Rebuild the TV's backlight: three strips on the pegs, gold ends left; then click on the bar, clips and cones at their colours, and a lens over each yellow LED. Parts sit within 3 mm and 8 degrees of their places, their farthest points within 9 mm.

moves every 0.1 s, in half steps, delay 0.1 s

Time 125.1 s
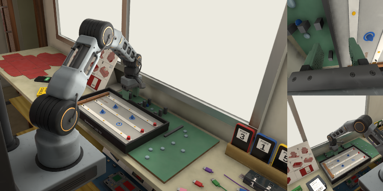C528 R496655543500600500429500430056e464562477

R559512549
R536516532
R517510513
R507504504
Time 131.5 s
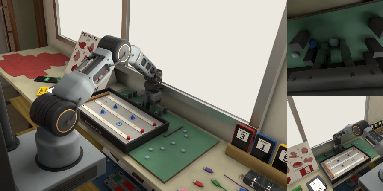C528 R518670535500600500570500429024e477573477

R501498498500498500476
hold
R500500500500500500500
hold
hold
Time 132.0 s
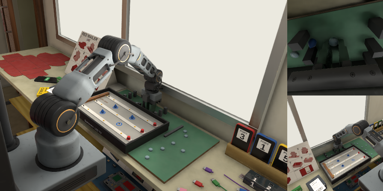C528 R518670535500600500570500429017e477573477

hold
R501500498
R506494493
R512492487
R518498482
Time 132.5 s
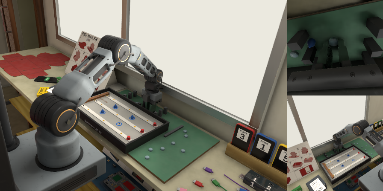C528 R519669533500600500570500429017e478572476

R515506484500500500510
R512506489500500500508
hold
hold
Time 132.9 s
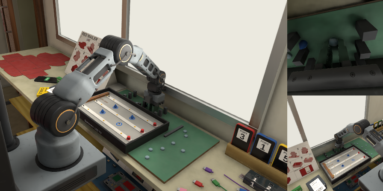C528 R522670531500600500570500429018e479572475

hold
hold
hold
hold
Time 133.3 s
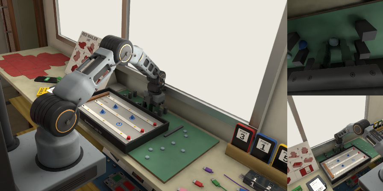C528 R522670531500600500570500429025e479572475

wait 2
R499482502
R497462503
R486440511
R474430524
